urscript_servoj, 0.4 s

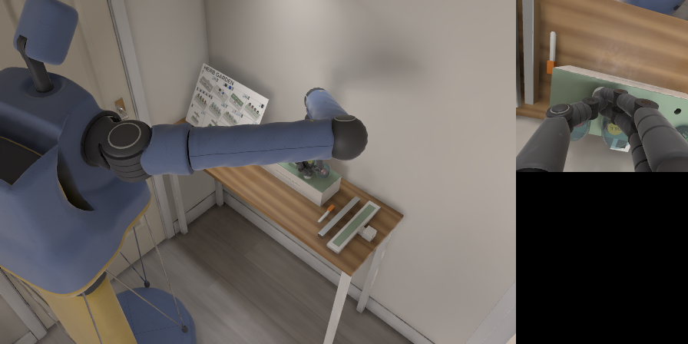R joints 100 63 -122 100 -66 0 42, 694 -519 124, 1 1 -100, 10 100 1, 0, tips 0 -2 173, 15 4 175, -15 5 175. Torso joints 821. Base. Camera -535 -935 1441, 61 32 -72, 47 -88 0
servoj([1.7387, 1.0927, -2.1293, 1.7523, -1.1457, 0.0009, 0.7363])
rq_move(255)
set_thumb([0.000, -0.002, 0.173])
set_index([0.015, 0.004, 0.175])
set_middle([-0.015, 0.005, 0.175])
set_torso([0.821])
set_base([0.000, 0.000, 0.0000])

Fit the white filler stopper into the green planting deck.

servoj([1.7576, 1.1016, -2.1332, 1.7694, -1.1595, -0.0002, 0.7124])
set_thumb([0.000, 0.021, 0.159])
set_index([0.015, -0.015, 0.166])
set_middle([-0.015, -0.014, 0.166])
set_torso([0.826])
set_base([0.000, 0.000, 0.0002])
